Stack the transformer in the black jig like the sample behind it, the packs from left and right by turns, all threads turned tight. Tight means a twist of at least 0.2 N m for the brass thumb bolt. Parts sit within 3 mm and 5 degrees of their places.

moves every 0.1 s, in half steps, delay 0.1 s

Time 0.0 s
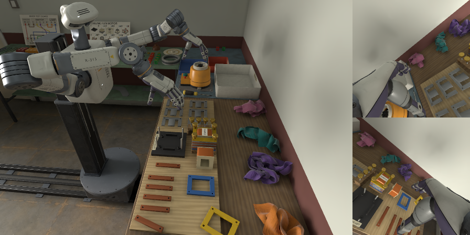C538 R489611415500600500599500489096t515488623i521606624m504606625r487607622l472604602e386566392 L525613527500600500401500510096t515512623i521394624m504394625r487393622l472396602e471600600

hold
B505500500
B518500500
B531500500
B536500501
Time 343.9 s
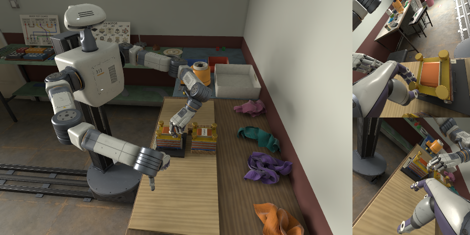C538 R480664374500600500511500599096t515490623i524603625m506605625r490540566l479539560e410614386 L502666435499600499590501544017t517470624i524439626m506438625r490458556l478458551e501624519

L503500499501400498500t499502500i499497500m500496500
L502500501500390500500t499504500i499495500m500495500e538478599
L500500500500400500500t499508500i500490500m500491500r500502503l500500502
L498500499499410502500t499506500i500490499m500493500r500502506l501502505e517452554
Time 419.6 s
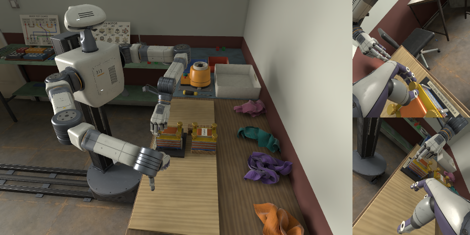C538 R480664374500600500511500599096t515490623i524603625m506605625r490540566l479539560e410614386 L478666437501600501539499592017t517470624i524439625m505439625r490457556l478458551e508612538

L501502498502596501500
L503500497502602501500
L502500496501608503500t499472488
L502502496501610503500e453504401
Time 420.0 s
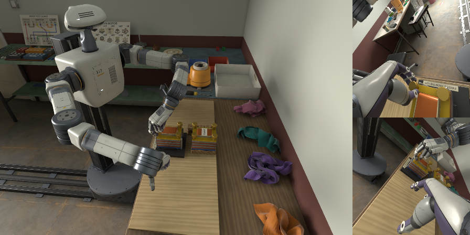C538 R480664374500600500511500599096t515490623i524603625m506605625r490540566l479539560e410614386 L478666437502600500589499546017t517470624i524438625m505438625r490457556l478458551e505621528

L501502498502610501500
L499502497503610499500e436466398
L499500497503570499500t499484495i499509497m500508497
L500500496503490499500t500498500i500501500m500501500
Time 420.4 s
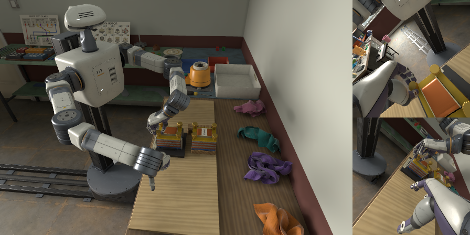C538 R480664374500600500511500599096t515490623i524603625m506605625r490540566l479539560e410614386 L478666437501600499596499472017t517470624i524438625m505438625r490457556l478458551e495620509

L501500498502424501500t500502500i500498500m500498500e542502561
L501500498502394501500t500503500i499496500m500496500
L501502498502388501500t500507500i500492500m500491500r500501502l500501501
L499500497499388502500t499507500i499492499m500492499r500502503l500501504e546484598
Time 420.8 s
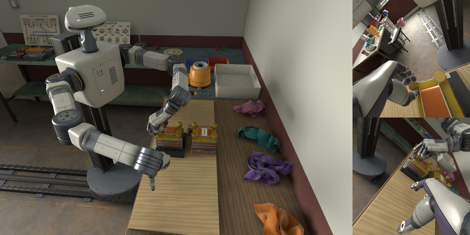C538 R480664374500600500511500599096t515490623i524603625m506605625r490540566l479539560e410615386 L478666437502600500598498522023t517472624i524434626m505435626r490457556l478458551e500619516

L497498501499394502500t499504501m501494500r500502507l500501503
L497498503499400502500t499501500i499498500m501499500r500500505l501501505
L497500501499408502500t499500500i500501500r500501503l500500503e511434549
L498498499499416502500r500500502l500500503
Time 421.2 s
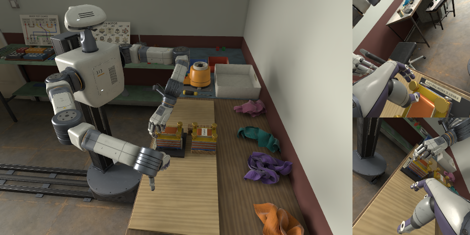C538 R480664374500600500511500599096t515490623i524603625m506605625r490540566l479539560e410614386 L478666437501600501558499581035t516478624i523427625m506428625r490459562l478460555e507614533

L498498499499424502500i500501500r500500502l500500502e492416514
L498500499499426502500r500500502
L500500500500426500500r500500502e492466494
L500500500500426500500l501500501e502520490
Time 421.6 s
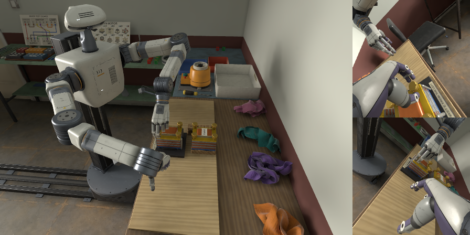C538 R480664374500600500511500599096t515490623i524603625m506605625r490540566l479539560e410614386 L478666437500600501502499600034t515478624i523429625m506429625r490459565l478460558e505596536

L501500498500422500500r500501501e504536482
L503500499500410500500r500501501
L501500498498398499500l500501501
L499500497498394499500e466486421
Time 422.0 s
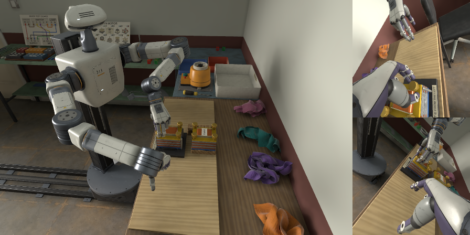C538 R480664374500600500511500599096t515490623i524603625m506605625r490540566l479539560e410614386 L478666437499600501443499582034t515478624i523429625m506429625r490460566l479460559e504600529

L499500497500390500500
L501500498503390499500
L500500500503390499500e449508411
L500500500503392499500e453536419
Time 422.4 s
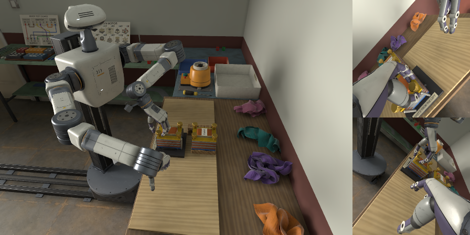C538 R480664374500600500511500599096t515490623i524603625m506605625r490540566l479539560e410614386 L478666437499600500404499528034t515478624i523429625m506429625r490460566l478461560e498600516

L500500500502392501500
L497502501502392501500
L497502501501402498500t500496500i500504500m500505500e454516446
L497502501501436498500e468496468
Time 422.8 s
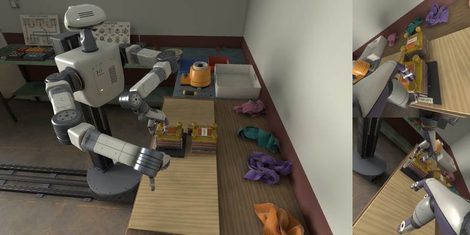C538 R480664374500600500511500599096t515490623i524603625m506605625r490540566l479539560e410614386 L478666437500600500411499454034t515478624i523429625m506429625r490460566l478461560e489607502

L500498500500470500500i500504500m500505500
Lt499497500i500504500m500506500
L502500501500498500500t499497500i500504500m500505500
Lt500497500i500504500m500506499
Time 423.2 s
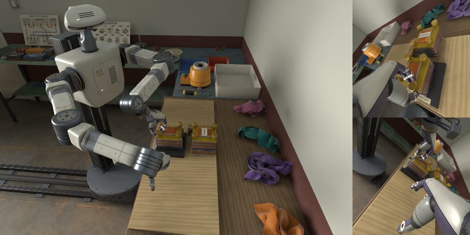C538 R480664374500600500511500599096t515490623i524603625m506605625r490540566l479539560e410614386 L478666437500600500423500436024t515473624i523434625m506435626r490460566l478461560e485607497

Lt500501500i500504500m500500499
L498500499500510500500i500504500
L500500500499548502500t500499500i500500499m500502499e519480522
L500500500499586502500t501486497i499505498m500509497r500500498l500500499
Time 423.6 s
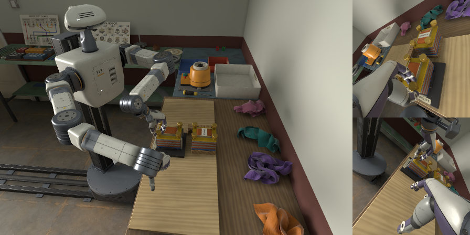C538 R480664374500600500511500599096t515490623i524603625m506605625r490540566l479539560e410614386 L478666437500600500416500447023t515474624i524437626m506435625r490460566l478461560e487606499

L500500500500604500500t502477493i498510496m499513495r500500497l501500497e546492554
L500500500500608500500t502475492i498512497m499513495
L500500500500608500500t502474490i498513496m499514494r500500497
L500500500500610500500t502473490m500514494r500500497l501499497e549486582
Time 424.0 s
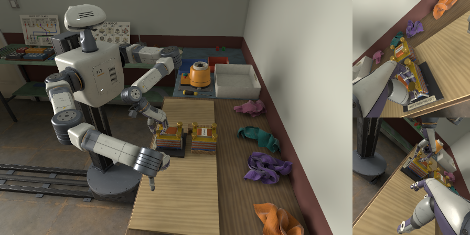C538 R480664374500600500511500599096t515490623i524603625m506605625r490540566l479539560e410614386 L478666437499600500400499510018t516471624i523438625m505438625r490460563l479461557e494604508

L500500500500608500500t502471488i498513495m500514493
L500500500500608500500r500500497e542500587
L502500501500608500500r500500497l500500498
L502500501500608500500l500500498
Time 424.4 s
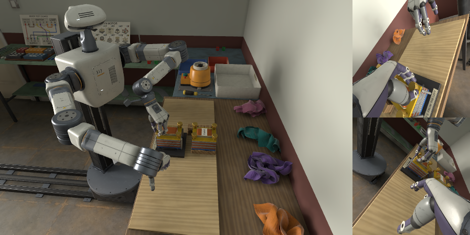C538 R480664374500600500511500599096t515490623i524603625m506605625r490540566l479539560e410614386 L478666437500600501435500576017t516470624i523438625m506438625r490460560l479460554e503603525

L503500499499598502500e520512557
L503500499499588502500t500472489r500499498l500499498
L503500499499582502500
L503500499501580503500
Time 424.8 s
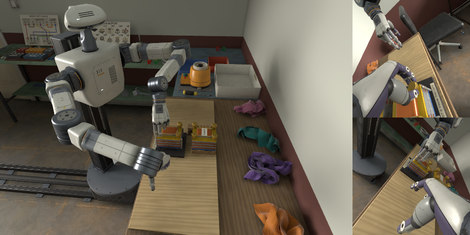C538 R480664374500600500511500599096t515490623i524603625m506605625r490540566l479539560e410614386 L478666437501600500498500600017t516470624i523438625m506438625r490460558l479460552e507605537

L503500497501580503500r499499499l500499499
L503500497502584501500e498564479
L503500497500588500500
L503500497501594503500t499472489r500498499
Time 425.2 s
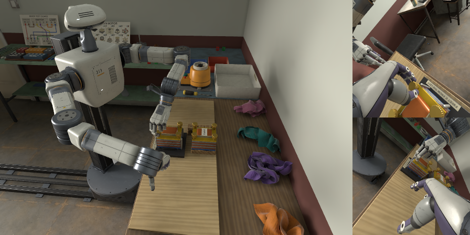C538 R479664374500600500511500599096t515490623i524603625m506605625r490540566l479539560e410614386 L478666437501600501554499584017t516470624i523438625m506438625r490459556l478458551e508614537

L503500497501600503500
L502500496502606501500e463514413
L502500496502608501500
L502500496502608501500
